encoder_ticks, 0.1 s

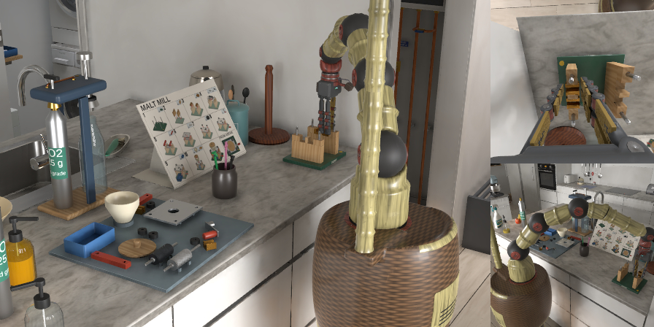R joints 49 39 19 59 0 63 -51, 527 -559 113, 0 0 -100, -4 100 0, 35. Torso joints 254. Base. Camera -794 1714 990, 56 -75 -36, -80 -60 0
2600,2493,2262,2715,2050,2768,1471,35,254,0,0,2048

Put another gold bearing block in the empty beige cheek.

2599,2475,2243,2709,2050,2810,1472,35,254,0,0,2048
